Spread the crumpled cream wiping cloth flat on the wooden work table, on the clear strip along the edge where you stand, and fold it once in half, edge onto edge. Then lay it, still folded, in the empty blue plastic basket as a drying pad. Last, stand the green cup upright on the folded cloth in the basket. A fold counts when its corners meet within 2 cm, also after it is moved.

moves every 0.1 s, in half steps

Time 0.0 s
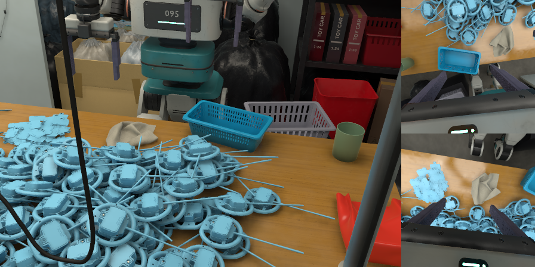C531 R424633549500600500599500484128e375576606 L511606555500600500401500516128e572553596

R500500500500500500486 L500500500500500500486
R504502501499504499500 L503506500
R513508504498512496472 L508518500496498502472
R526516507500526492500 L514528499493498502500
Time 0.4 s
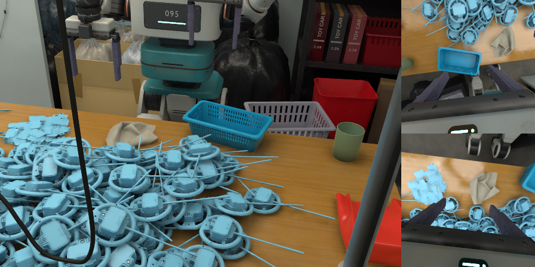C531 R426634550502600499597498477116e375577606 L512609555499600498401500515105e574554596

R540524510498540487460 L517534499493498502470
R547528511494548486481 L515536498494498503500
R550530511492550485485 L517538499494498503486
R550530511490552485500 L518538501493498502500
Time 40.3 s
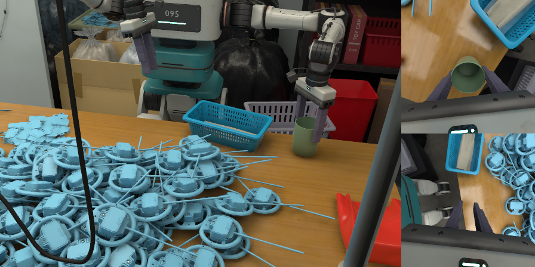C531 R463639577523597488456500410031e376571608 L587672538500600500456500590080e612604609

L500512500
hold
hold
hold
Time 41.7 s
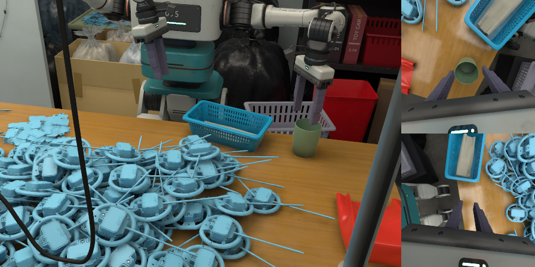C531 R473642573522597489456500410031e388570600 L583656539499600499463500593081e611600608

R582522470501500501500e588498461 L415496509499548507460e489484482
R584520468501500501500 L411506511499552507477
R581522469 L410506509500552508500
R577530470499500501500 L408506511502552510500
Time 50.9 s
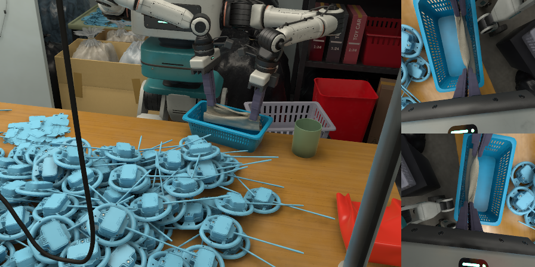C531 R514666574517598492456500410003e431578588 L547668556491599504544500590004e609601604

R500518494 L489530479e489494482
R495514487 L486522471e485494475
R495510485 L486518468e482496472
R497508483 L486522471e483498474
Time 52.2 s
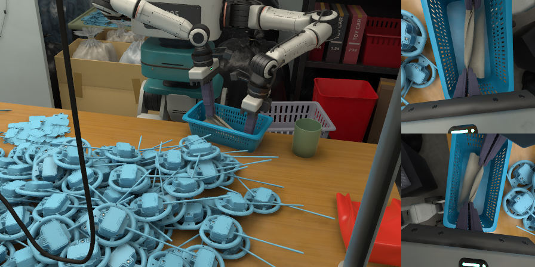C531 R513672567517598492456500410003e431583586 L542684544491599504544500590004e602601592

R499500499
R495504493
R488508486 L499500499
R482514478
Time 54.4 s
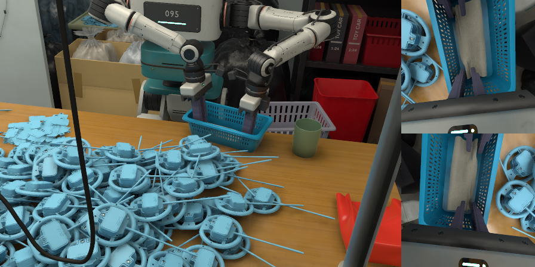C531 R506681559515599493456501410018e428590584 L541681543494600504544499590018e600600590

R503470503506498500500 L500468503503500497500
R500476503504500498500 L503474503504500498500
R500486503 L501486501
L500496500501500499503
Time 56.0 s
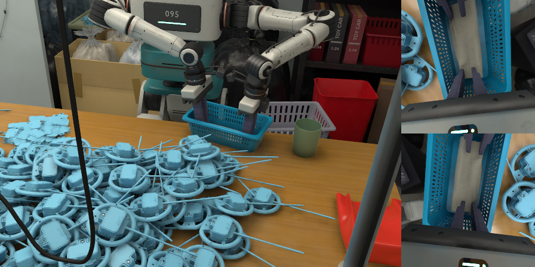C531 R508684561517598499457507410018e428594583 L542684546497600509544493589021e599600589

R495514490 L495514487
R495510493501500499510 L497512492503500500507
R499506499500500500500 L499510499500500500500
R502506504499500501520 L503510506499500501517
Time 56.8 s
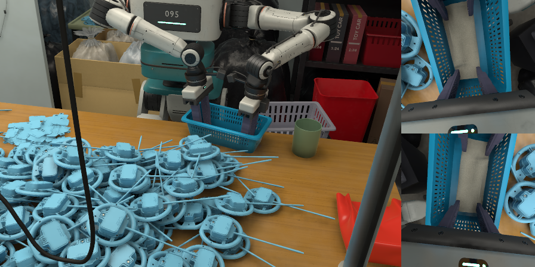C531 R508685562517599497457504410048e429593583 L542685545495600506544497590048e600601590

R506506514 L509510514
R505506510500500500506 L508510512503500500506
R505506510 L506510514503500500500
R503504508501500501500 L506508511
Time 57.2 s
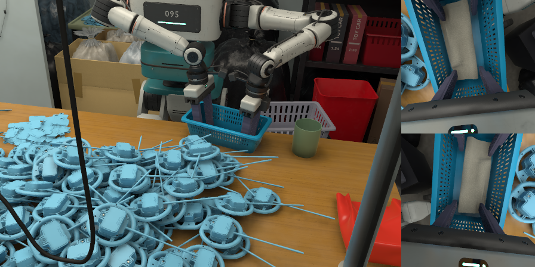C531 R509685564516599496456503410064e430592584 L543685547495600505545498590063e602601592

R502496507501500501500 L505500510503498500500
R502486504500500500500 L505490507
R501470501497500500500e500474506 L503474503500500500500
R501462501496500502500 L500462500496500502500
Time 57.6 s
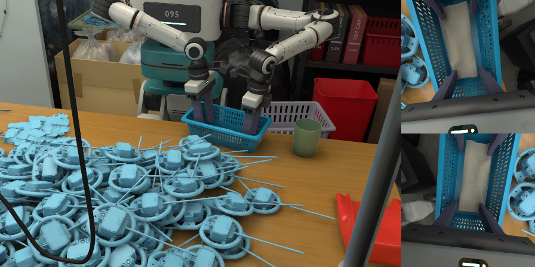C531 R509681564515599494456501410063e430589584 L544681548494600504544499590063e603601594

R501466501 L499466501
R500476500499500501500 L501478501499500501500
R499488499 L500488500
hold
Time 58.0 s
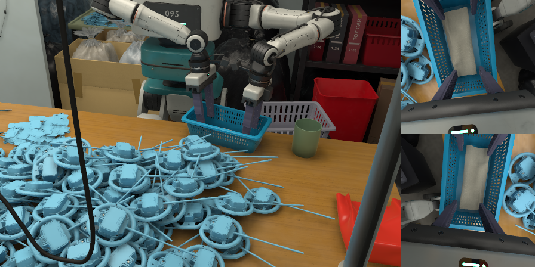C531 R509676565514599493456500410063e430586585 L544677549493600503544500590063e604600596

hold
hold
R500508500501500501461 L501508501499498499461
R500516500502498504500 L501516501498498496500
R501524501502496504500 L500526503498498496500
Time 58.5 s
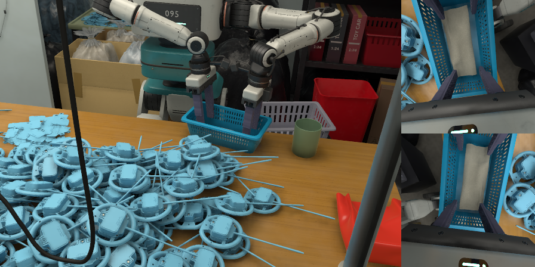C531 R509678565513599494457500410063e432587585 L544678549495600502543500590063e604600596

R501530501502496504500 L500530503498496496500
R500530503 L502528504
R502524504 L503524506
R505514510 L505514510
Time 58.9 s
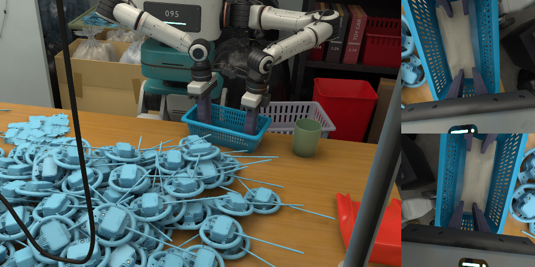C531 R510684565511599495459500409024e434590585 L544684550497600502541500591024e604602595

R506504514 L506504514
R506492514 L506494514
R506484511500500500503 L505486510500500500503
R500478500501500499500 L499476499
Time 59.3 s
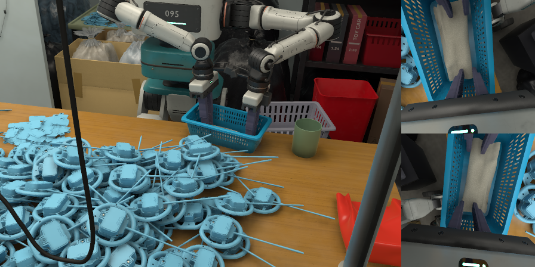C531 R511683568511599495459500409024e435589585 L545684552497600501542500591024e605602597

R494474486503500497506 L494472486501500499506e488482486
R485480469506500497500 L487482469506500497500
R480492460507498498500 L483492460508500497508
R484498464507500498500 L483498465508500497500
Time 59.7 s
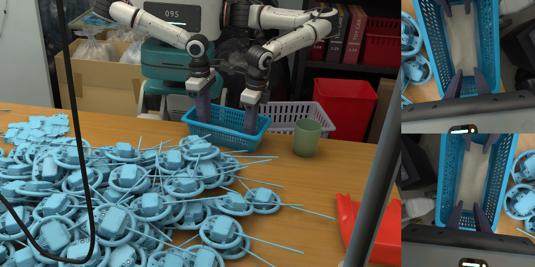C531 R509679564512599498459503409030e431590584 L544679548498600504542497591032e600599591

R489500476504500498500 L486498476
R494498489 L492498488
R498500496
R501500499500500500500
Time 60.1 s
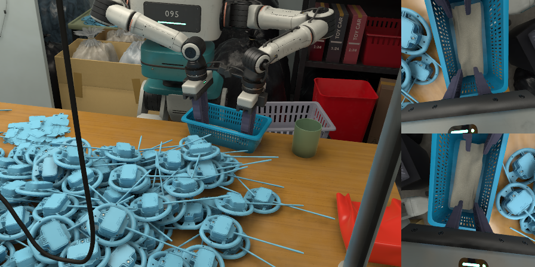C531 R507679559513599500459506409030e430592584 L541679543499600507541494591032e597598588

hold
R500502500 L500502500500500500496
R497510497503500503500 L500510494501502499500
R495520493504500504500 L497520489504502498495
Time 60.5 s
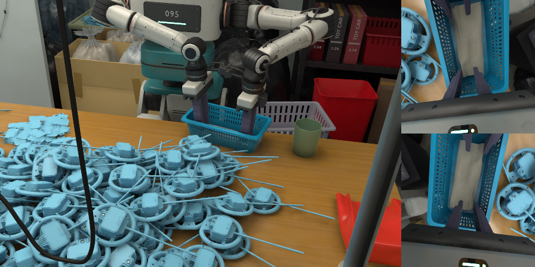C531 R507680559513599501459507409030e430593584 L541680543499600507542494591032e597598587

R495526493502500504500 L495526490
R497528497500500503500 L498526496
R500524500 L500524500
R501522499500500500486 L500520500500500500488
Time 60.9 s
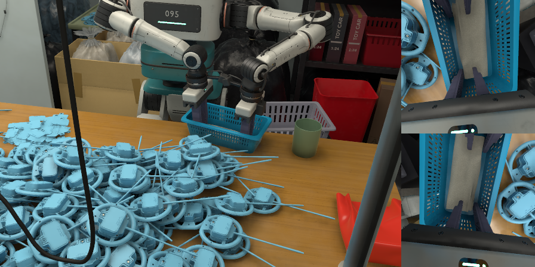C531 R506685558511599503459507409030e432596583 L541685542500600509542492590027e595600585

R500514500 L500512500
R500508503500500500490 L503508503500500500492
R503508506500500500490 L503508506500500500492
R502510507500500500492 L505508510
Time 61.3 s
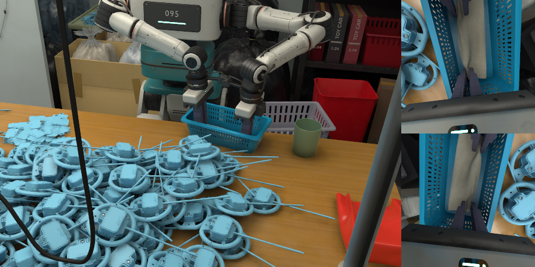C531 R507686558511599503459507409017e432597583 L541686542500600508542493590009e595600585

R505510510500500500492 L506508511
R505510510500500500490 L506508511
R502510507500500500490
R500510506501500501491
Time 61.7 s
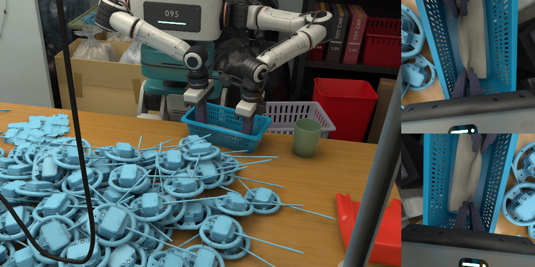C531 R507686560512599503459508409009e432596583 L541686543500600508542493590009e596601586

R499510499500500503495
hold
hold
hold
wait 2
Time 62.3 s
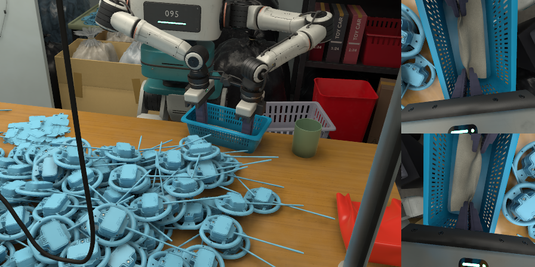C531 R507686560511599503459507409003e433596583 L541686543500600508542493590009e596601586

L501502499501500501506
L500496494501500501516
L498490493
L497484494500500500524
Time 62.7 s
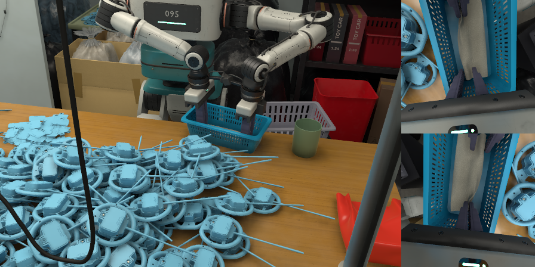C531 R507686560511599503459507409003e433596583 L541684542499600508542493590032e596600586

R497510500 L500480497e497482500
L500478500e499484501
hold
L500496500
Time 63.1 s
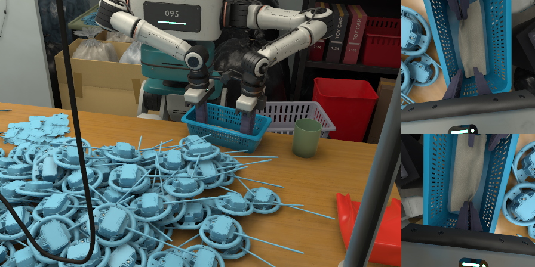C531 R507686560511599503459507409003e433596583 L541681542499600508542493590033e596598586

hold
hold
L501508501499500499503
L503516506
L503522506499500501500
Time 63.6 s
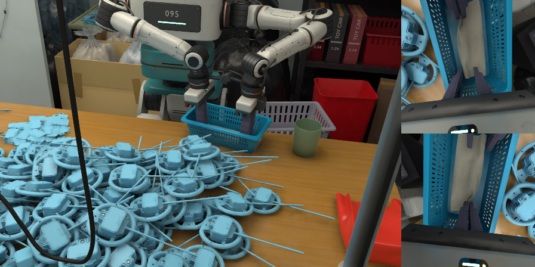C531 R507686560511599503459507409003e433596583 L541683543500600507542493590033e596599586

L501522501
L501520499
L500518500500500500490
L500512500
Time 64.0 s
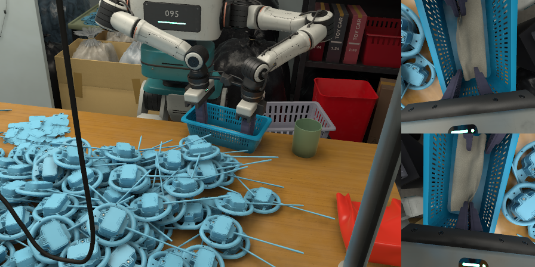C531 R507686560511599503459507409003e433596583 L541686543499600506542495590035e597600587

L500508503500500500479
R497510500500500500500 L502508504
R499510499 L505508507503500500492
L505508510503500500493
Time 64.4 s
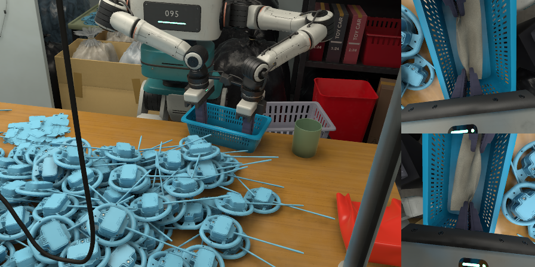C531 R507686560511599503459507409003e433596583 L541686544500600507542494590009e597600587

L506508511501500501495
L506510511
L506510508
hold
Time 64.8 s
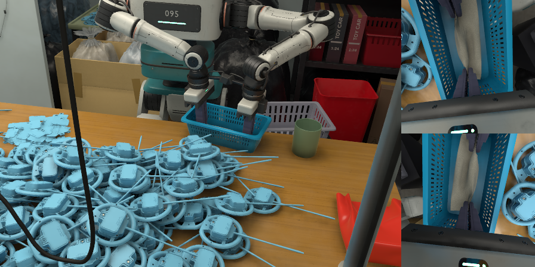C531 R507686560511599503459507409003e433596583 L542686545499600506542495590005e598601588

hold
hold
R500502500499500499500 L503502503
R500492500496500499500 L503492503501500501500
R501474501493500496500 L500476500499500504500
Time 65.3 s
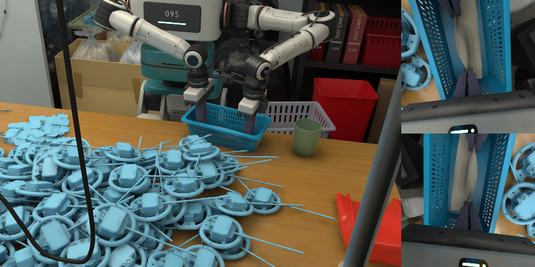C531 R507684560512599501459506409003e432595583 L543685546498600507542495590005e599601589

R501456501493500493500 L499460499497500506500
R499448499494500495500 L497452494497500506500
R497448494494500497500 L495452490
R498450493494502500500 L495454490497498503500
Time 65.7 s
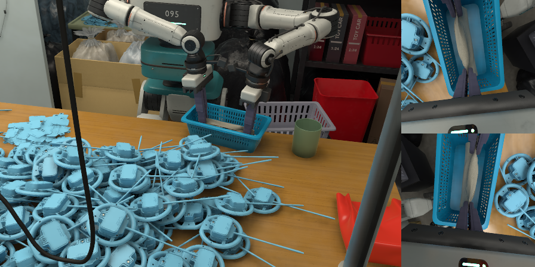C531 R507673560515599496459502409003e428588584 L542674544495600505542498591005e601599591

R497452492496502502500e499466510 L494456489e500480503
R495462493 L497466492496500502500
R497476494499500501500 L497478494
R498490496 L500490497
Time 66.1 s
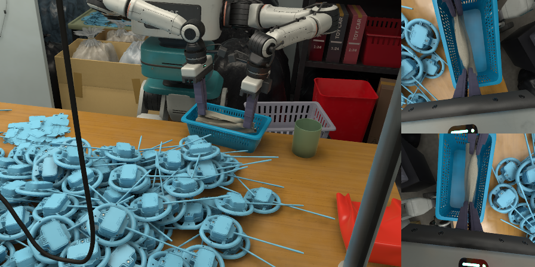C531 R506666558514599494458500409003e427583586 L541668543494600503542500591005e601596592

hold
hold
hold
hold
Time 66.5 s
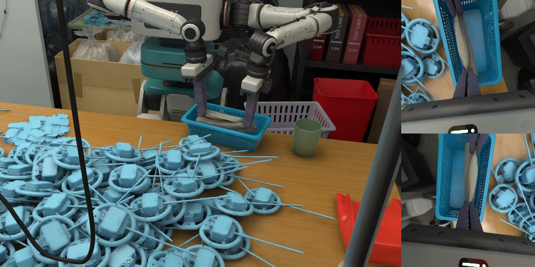C531 R506666558514599494458500409003e427583586 L541668543494600503542500591005e601596592

R505504510 L502504507
R511506521 L506506514
R517510535 L512508525
R520514546 L515512533
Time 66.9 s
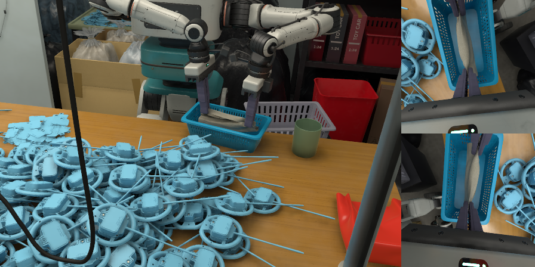C531 R509667562514599494458500409003e429582586 L543669546494600503542500591005e603597594

R522524544 L513520531
R515532533 L509528522
R502532507 L505530507
R491526483 L497530494
